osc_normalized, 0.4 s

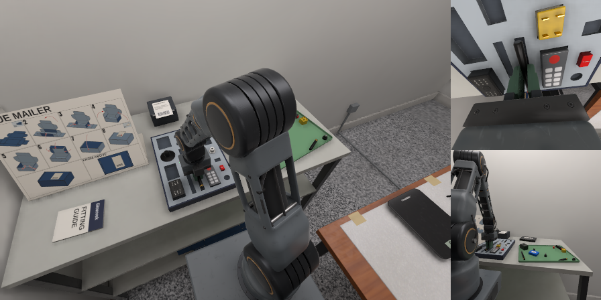R 420 87 55, 0 0 -100, 2 -100 0, 10. Base. Head -21 50. Camera 11 138 672, 60 -23 -77, -36 -93 0

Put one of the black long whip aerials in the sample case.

[-0.004, -0.003, -0.019, 0.000, 0.000, 0.000, 1.00, 0.000, 0.000, 0.000, 0.000, 0.000]
